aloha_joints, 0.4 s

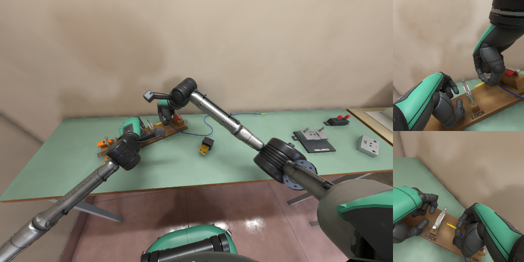R joints 55 15 -47 89 40 -75 34, 567 35 49, -15 23 -96, 94 34 -7, 0, tips 17 37 106, 19 52 108, 7 44 67, -10 42 60, -22 40 54. L joints 29 37 -47 122 -15 -71 82, 540 110 43, 49 -15 -86, -85 -31 -42, 4, tips 18 -33 106, 18 -61 108, 6 -44 74, -10 -40 66, -21 -39 60. Torso joints 214. Base. Head -11 40. Camera 152 -17 460, 64 -15 -76, -19 -98 3
[0.512, 0.650, -0.818, 2.121, -0.265, -1.241, 1.430, 0.05, 0.018, -0.033, 0.106, 0.018, -0.061, 0.108, 0.006, -0.044, 0.074, -0.010, -0.040, 0.066, -0.021, -0.039, 0.060, 0.966, 0.269, -0.814, 1.553, 0.691, -1.307, 0.588, 0.00, 0.017, 0.037, 0.106, 0.019, 0.052, 0.108, 0.007, 0.044, 0.067, -0.010, 0.042, 0.060, -0.022, 0.040, 0.054, 0.214, 0.000, 0.000, 0.000, -0.199, 0.700]

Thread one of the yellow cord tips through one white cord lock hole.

[0.518, 0.638, -0.824, 2.111, -0.265, -1.236, 1.424, 0.05, 0.017, -0.032, 0.106, 0.017, -0.061, 0.107, 0.006, -0.044, 0.074, -0.010, -0.040, 0.066, -0.021, -0.039, 0.060, 0.967, 0.250, -0.832, 1.551, 0.672, -1.325, 0.610, 0.00, 0.017, 0.040, 0.105, 0.020, 0.049, 0.106, 0.007, 0.044, 0.067, -0.010, 0.042, 0.060, -0.021, 0.041, 0.053, 0.214, 0.000, 0.000, 0.000, -0.197, 0.700]
